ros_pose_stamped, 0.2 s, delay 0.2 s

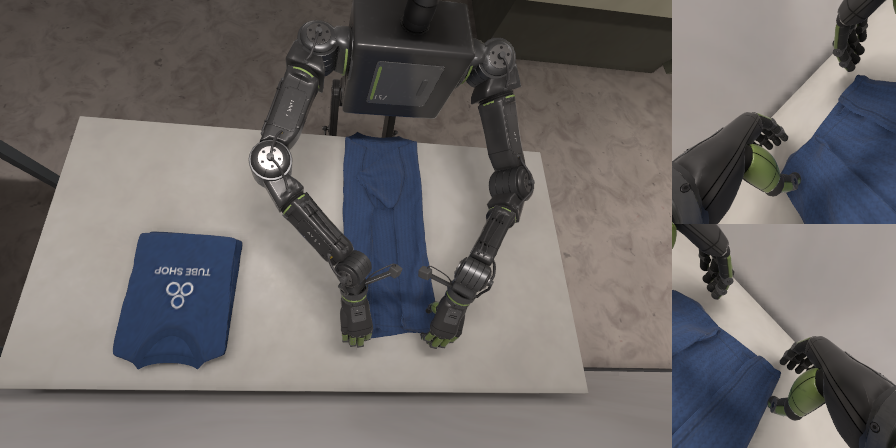R 675 -87 872, 5 1 -100, 98 21 5, 52, tips 15 14 124, 21 80 125, 4 80 125, -13 81 121, -28 83 109. L 678 109 868, 5 -1 -100, -97 24 -5, 53, tips 15 -13 124, 21 -80 125, 4 -81 125, -13 -81 122, -27 -82 109. Base. Camera 684 -230 1740, -31 9 -95, -1 100 10
right_pose: {position: {x: 0.6749, y: -0.0868, z: 0.8718}, orientation: {x: 0.627, y: 0.779, z: 0.020, w: 0.018}}
right_gripper: {position: 0.0518}
right_thumb: {thumb_x: 0.0148, thumb_y: 0.0136, thumb_z: 0.1241}
right_index: {index_x: 0.0212, index_y: 0.0803, index_z: 0.1252}
right_middle: {middle_x: 0.0038, middle_y: 0.0805, middle_z: 0.1251}
right_ring: {ring_x: -0.0127, ring_y: 0.0806, ring_z: 0.1214}
right_little: {little_x: -0.0277, little_y: 0.0833, little_z: 0.1088}
left_pose: {position: {x: 0.6776, y: 0.1092, z: 0.8676}, orientation: {x: -0.615, y: 0.788, z: -0.018, w: 0.015}}
left_gripper: {position: 0.0526}
left_thumb: {thumb_x: 0.0154, thumb_y: -0.0128, thumb_z: 0.1242}
left_index: {index_x: 0.0211, index_y: -0.0802, index_z: 0.1253}
left_middle: {middle_x: 0.0044, middle_y: -0.0806, middle_z: 0.1249}
left_ring: {ring_x: -0.0127, ring_y: -0.0810, ring_z: 0.1217}
left_little: {little_x: -0.0273, little_y: -0.0823, little_z: 0.1094}
base: {forward: 0.0000, left: 0.0000, turn_left: 0.000}

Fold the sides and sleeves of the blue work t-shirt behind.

right_pose: {position: {x: 0.6760, y: -0.0822, z: 0.8704}, orientation: {x: 0.635, y: 0.773, z: 0.013, w: 0.014}}
right_thumb: {thumb_x: 0.0149, thumb_y: 0.0135, thumb_z: 0.1242}
right_index: {index_x: 0.0212, index_y: 0.0804, index_z: 0.1252}
right_middle: {middle_x: 0.0038, middle_y: 0.0798, middle_z: 0.1251}
right_ring: {ring_x: -0.0127, ring_y: 0.0808, ring_z: 0.1214}
right_little: {little_x: -0.0273, little_y: 0.0827, little_z: 0.1092}
left_pose: {position: {x: 0.6726, y: 0.1218, z: 0.8681}, orientation: {x: -0.644, y: 0.765, z: -0.006, w: 0.010}}
left_gripper: {position: 0.0527}
left_thumb: {thumb_x: 0.0152, thumb_y: -0.0125, thumb_z: 0.1244}
left_index: {index_x: 0.0211, index_y: -0.0804, index_z: 0.1253}
left_middle: {middle_x: 0.0045, middle_y: -0.0806, middle_z: 0.1248}
left_ring: {ring_x: -0.0126, ring_y: -0.0812, ring_z: 0.1215}
left_little: {little_x: -0.0273, little_y: -0.0825, little_z: 0.1094}
base: {forward: -0.0001, left: 0.0000, turn_left: 0.000}
